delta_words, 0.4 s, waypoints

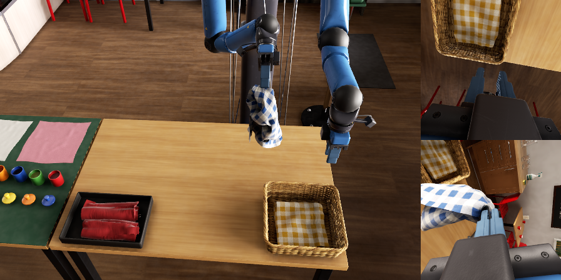R 153 735 959, -9 48 -87, -12 -88 -47, 5. L 348 866 762, 0 100 -3, 10 3 99, 25. Base. Camera 1156, -2 72 70, 100 3 0

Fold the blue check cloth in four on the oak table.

R left 20 up 30 near 20 tipnear 3 ccw 1 tipleft 2 close 1 L left 1 B500500500
